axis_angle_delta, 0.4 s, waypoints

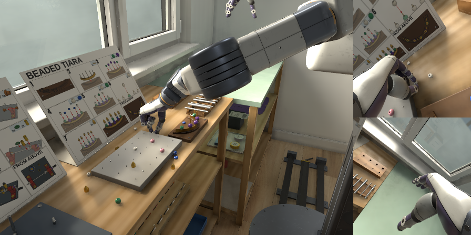R 431 -281 356, 0 0 -100, 100 0 0, 96, tips 15 -12 123, 21 106 124, 4 106 125, -13 107 122, -28 104 102. L 569 256 16, 4 4 -100, -100 -4 -4, 1, tips 15 -34 124, 16 -55 125, 6 -44 70, -10 -41 61, -21 -39 56. Base. Camera 113 969 475, 41 -80 -44, -89 -45 -1

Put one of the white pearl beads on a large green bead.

right position: 0.0 0.0 0.0
left position: 0.2 -1.6 0.0; rotation: 0.74 -0.09 0.66 0.1; gripper: 0.0; thumb: 0.0 -0.2 -0.1; index: 0.0 0.3 -0.1; middle: 0.0 0.0 0.0; ring: 0.0 0.0 0.0; little: 0.0 0.0 0.0
base: 0.0 0.0 0.0
